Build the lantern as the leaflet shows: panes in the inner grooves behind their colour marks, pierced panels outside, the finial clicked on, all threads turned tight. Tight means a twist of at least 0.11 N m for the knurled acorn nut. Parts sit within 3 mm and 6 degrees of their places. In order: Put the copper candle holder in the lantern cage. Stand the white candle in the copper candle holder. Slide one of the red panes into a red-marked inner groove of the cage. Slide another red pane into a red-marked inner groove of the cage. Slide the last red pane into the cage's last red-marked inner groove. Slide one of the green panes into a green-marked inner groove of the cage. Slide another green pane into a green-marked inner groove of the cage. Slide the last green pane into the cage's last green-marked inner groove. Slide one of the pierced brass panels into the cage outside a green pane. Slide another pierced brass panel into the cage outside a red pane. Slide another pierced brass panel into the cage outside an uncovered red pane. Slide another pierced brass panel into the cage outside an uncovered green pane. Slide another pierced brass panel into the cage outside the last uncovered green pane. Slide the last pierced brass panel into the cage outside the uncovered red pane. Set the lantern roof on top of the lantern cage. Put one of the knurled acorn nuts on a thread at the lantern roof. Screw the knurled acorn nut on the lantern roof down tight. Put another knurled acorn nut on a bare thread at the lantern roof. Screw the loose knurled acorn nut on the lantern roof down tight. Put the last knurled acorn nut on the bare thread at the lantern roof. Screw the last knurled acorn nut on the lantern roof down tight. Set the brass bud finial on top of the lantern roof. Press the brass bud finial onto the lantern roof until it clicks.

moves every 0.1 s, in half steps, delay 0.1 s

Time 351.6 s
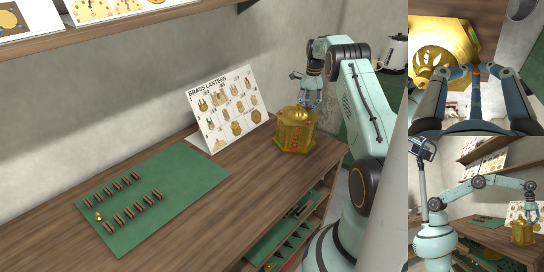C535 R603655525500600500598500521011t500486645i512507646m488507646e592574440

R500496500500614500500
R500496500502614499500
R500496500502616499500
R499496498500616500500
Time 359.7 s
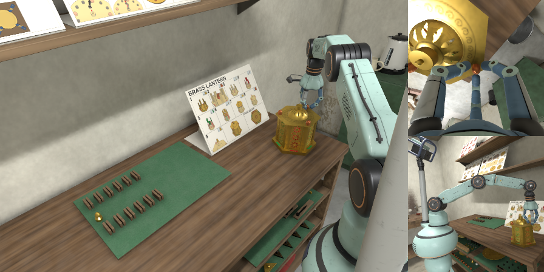C535 R603654525499600500560500580023t500480647i517510647m483510646e592575440

R500500500499384498500
R500500500500386500500
R500500500498386501500
R500500500500386500500
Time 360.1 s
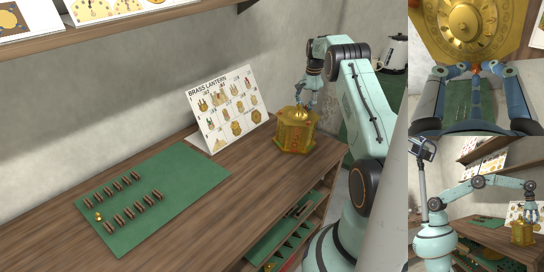C535 R603654525500600500478500597023t500480647i517510647m483510646e592574440

R500500500500386500500
R500498500499388498500
R500500500499386498500
R500500500500386500500
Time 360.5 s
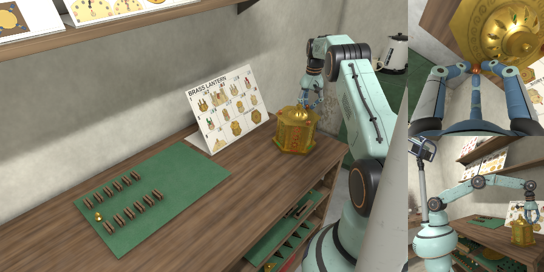C535 R603654525500600500411500546023t500480647i517510647m483510646e592575440

R500500500498386501500
R500500500498386501500
R500500500500384500500t500505500i495497500m504498500
R500500500500384500500
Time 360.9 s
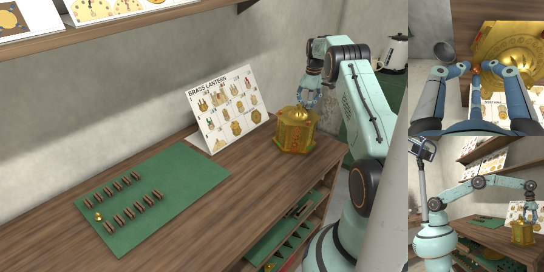C535 R603654525500600499407500462023t500480647i517510647m483510646e592575440

R500500500500394500500t500506500i495497500
R500500500500434500500t500505500i495497499m504497500
Rt500504498i495497497m504498498
Rt500510494i487492492m513493493
